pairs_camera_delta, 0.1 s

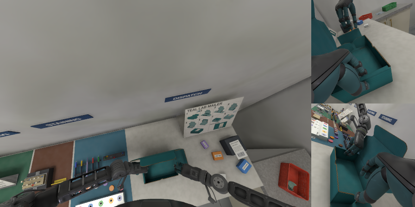R 156 416 667, -26 33 91, -90 -42 -11, 43, tips 15 18 124, 23 76 126, 6 77 125, -10 41 66. L -80 458 725, 10 59 80, -97 22 -5, 3, tips 15 -33 123, 23 -51 125, 6 -51 125, -10 -43 55. Base. Head 0 66. Camera 906, 0 -41 -91

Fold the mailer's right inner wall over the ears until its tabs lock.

R: position x=+13 y=-8 z=+2 rotation rx=-0.3 ry=-5.7 rz=-6.1 grip=+1 thumb thumb_x=+0 thumb_y=+0 thumb_z=+0 index index_x=+0 index_y=+0 index_z=+0 middle middle_x=+0 middle_y=-1 middle_z=+0 ring ring_x=+0 ring_y=+0 ring_z=+0 | L: position x=+0 y=+0 z=+0 rotation rx=-0.1 ry=+0.0 rz=+0.0 grip=-3 thumb thumb_x=+5 thumb_y=-34 thumb_z=-16 index index_x=-4 index_y=+15 index_z=-7 middle middle_x=-2 middle_y=+17 middle_z=-11 ring ring_x=+0 ring_y=+0 ring_z=+0 | base forward=+0 left=+0 turn_left=+0.0
